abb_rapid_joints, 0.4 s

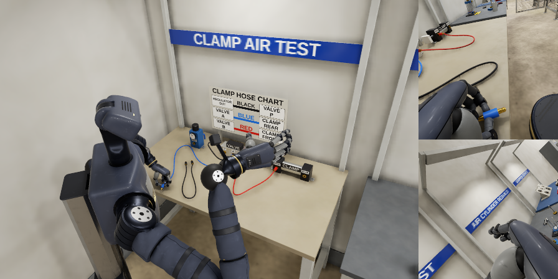R joints 62 45 -18 136 -144 75 -59, 501 -155 648, 59 81 -3, 79 -57 20, 96, tips 15 -12 123, 21 106 124, 4 106 125, -13 107 122, -28 104 102. L joints -49 30 44 93 99 -75 -63, 165 462 13, -13 -39 -91, -93 36 -3, 2, tips 17 -34 106, 18 -57 108, 7 -45 63, -10 -43 56, -22 -42 51. Torso joints 834. Base. Camera 172 -874 1150, 17 82 -54, 96 -25 -8
T_ROB_R: MoveAbsJ [62.1,44.8,-18.1,136.1,-143.9,74.8,-59.3], vmax, fine, tool0;
T_ROB_R: g_MoveTo 96.0;
T_ROB_R: Set_thumb [14.9,-12.0,123.1];
T_ROB_R: Set_index [21.1,105.6,124.2];
T_ROB_R: Set_middle [3.9,106.2,125.3];
T_ROB_R: Set_ring [-12.5,106.7,121.6];
T_ROB_R: Set_little [-28.1,104.4,102.2];
T_ROB_L: MoveAbsJ [-48.8,30.0,43.9,93.4,98.6,-75.4,-62.6], vmax, fine, tool0;
T_ROB_L: g_MoveTo 2.2;
T_ROB_L: Set_thumb [17.4,-34.0,105.9];
T_ROB_L: Set_index [18.3,-57.3,108.2];
T_ROB_L: Set_middle [6.7,-45.1,62.6];
T_ROB_L: Set_ring [-10.0,-42.8,55.9];
T_ROB_L: Set_little [-21.8,-41.7,51.1];
Set_torso [834.3];
Set_base [0.0,0.0,0.0];

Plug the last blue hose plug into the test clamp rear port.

T_ROB_L: MoveAbsJ [-50.8,30.7,46.1,96.6,99.3,-76.5,-59.5], vmax, fine, tool0;
T_ROB_L: g_MoveTo 0.0;
T_ROB_L: Set_thumb [18.4,-41.0,102.9];
T_ROB_L: Set_index [20.3,-48.2,104.1];
T_ROB_L: Set_middle [6.7,-44.4,63.2];
T_ROB_L: Set_ring [-10.0,-43.0,55.8];
T_ROB_L: Set_little [-21.8,-41.7,50.1];
Set_base [-0.1,0.0,0.0];
